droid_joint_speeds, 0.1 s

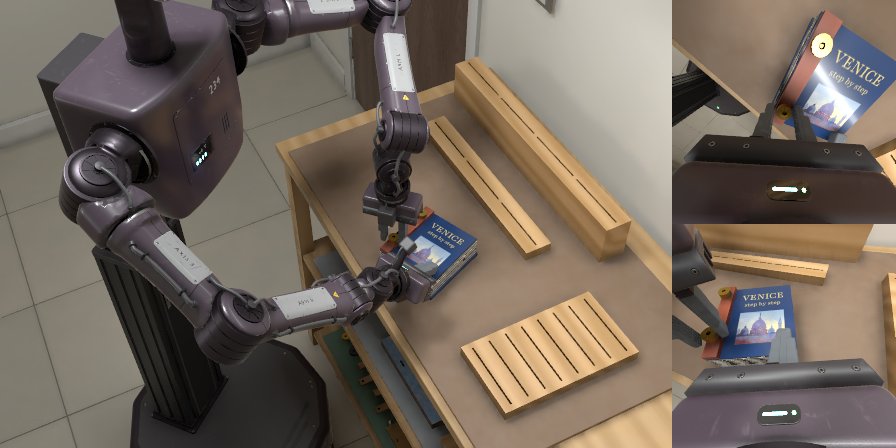R joints 65 17 -115 80 3 -1 -111, 482 157 75, 25 82 -52, 95 -30 0, 0. L joints 73 51 -99 111 -72 -18 61, 385 201 86, 0 0 -100, 100 5 0, 28. Torso joints 839. Base. Camera 874 -925 1498, -32 59 -74, 90 42 -6

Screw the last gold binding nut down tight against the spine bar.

[0.00, 0.00, 0.00, 0.01, 0.00, -0.01, 0.00, 1.00, -0.19, 0.03, 0.24, 0.00, -0.12, -0.07, 2.10, 0.75, -0.002, 0.000, 0.000, 0.00]
